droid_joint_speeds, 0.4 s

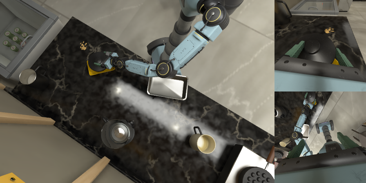R joints 148 -14 -111 38 -28 115 -125, 350 68 702, 0 0 -100, 0 -100 0, 110. L joints 52 29 -85 64 19 -3 -148, 624 119 88, 71 -52 -47, -67 -70 -23, 102. Torso joints 488. Camera 467 641 1199, -4 -21 -98, -98 21 -1

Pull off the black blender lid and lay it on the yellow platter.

[0.00, 0.00, 0.00, 0.00, 0.00, 0.00, 0.00, 0.00, -0.10, -0.08, 0.05, -0.21, -0.07, 0.14, -0.02, 0.16, 0.000]
